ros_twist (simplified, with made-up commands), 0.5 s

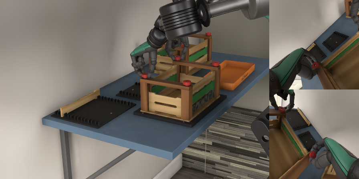R 519 -127 155, -2 0 -100, 91 40 -2, 18, tips 15 30 124, 24 63 125, 6 63 125, -10 42 56, -22 42 51. L 519 122 157, 0 0 -100, -99 15 0, 19, tips 14 -30 124, 23 -64 125, 6 -63 124, -10 -42 56, -22 -41 51. Base. Camera -284 1435 667, 51 -79 -35, -84 -54 -3

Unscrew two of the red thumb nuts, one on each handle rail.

right_twist: {linear: {x: 0.001, y: 0.000, z: 0.002}, angular: {x: 0.01, y: -0.01, z: 1.22}}
right_gripper: {position: 0.003}
right_thumb: {thumb_x: 0.000, thumb_y: 0.000, thumb_z: 0.000}
right_index: {index_x: 0.000, index_y: 0.000, index_z: 0.000}
right_middle: {middle_x: 0.000, middle_y: 0.000, middle_z: 0.000}
right_ring: {ring_x: 0.000, ring_y: 0.000, ring_z: 0.000}
right_little: {little_x: 0.000, little_y: 0.000, little_z: 0.000}
left_twist: {linear: {x: 0.001, y: 0.000, z: 0.000}, angular: {x: -0.01, y: 0.00, z: 1.23}}
left_gripper: {position: 0.004}
left_thumb: {thumb_x: 0.000, thumb_y: 0.000, thumb_z: 0.000}
left_index: {index_x: 0.000, index_y: 0.000, index_z: 0.000}
left_middle: {middle_x: 0.000, middle_y: 0.000, middle_z: 0.000}
left_ring: {ring_x: 0.000, ring_y: 0.000, ring_z: 0.000}
left_little: {little_x: 0.000, little_y: 0.000, little_z: 0.000}
cmd_vel: {linear: {x: 0.000, y: 0.000}, angular: {z: 0.000}}
